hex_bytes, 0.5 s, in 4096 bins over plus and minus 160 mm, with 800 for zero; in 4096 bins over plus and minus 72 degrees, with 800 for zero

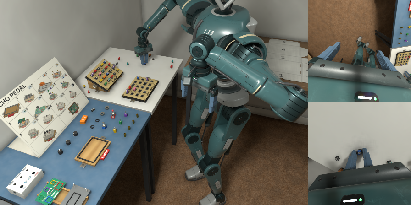R -105 949 1539, 0 100 0, -81 0 -59, 20. L 124 608 719, 0 100 -1, -68 0 73, 110. Base. Camera 1817, -3 65 76, 100 4 0

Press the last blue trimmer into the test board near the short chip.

800800800800800800FFF800800800800800800000800800800
